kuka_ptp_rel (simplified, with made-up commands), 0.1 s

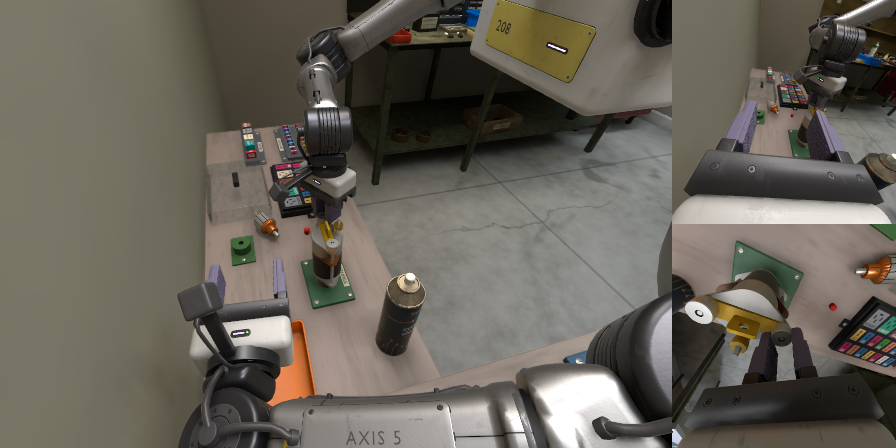R joints 56 18 -83 102 57 -92 48, 417 0 166, 0 0 -100, 55 -84 0, 21. L joints 56 41 -76 60 -14 78 -110, 571 209 268, -12 -99 0, -99 12 0, 62. Torso joints 522. Base. Camera 542 468 591, -21 -69 -69, -96 27 3

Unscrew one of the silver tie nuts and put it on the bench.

R: PTP_REL {A1 1.66, A2 0.12, A3 -1.79, A4 -0.32, A5 1.32, A6 1.35, A7 -12.14}
R: GRIP(0.1)
